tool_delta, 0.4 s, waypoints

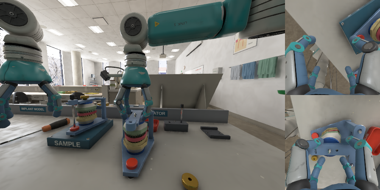R -20 81 267, -1 100 0, 75 1 66, 55, tips 0 -35 123, 34 0 123, 0 34 123, -34 0 123. L -281 73 237, 1 100 0, -10 0 99, 96, tips 0 55 123, 54 0 123, 0 -54 123, -55 0 123. Base. Camera 202, 0 11 99, 100 0 0

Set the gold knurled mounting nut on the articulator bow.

R499500483500500501491t500505500i496500500m500496500r504500500 L500500500500500500501t500500500i500500500m500500500r499500499 B500500500
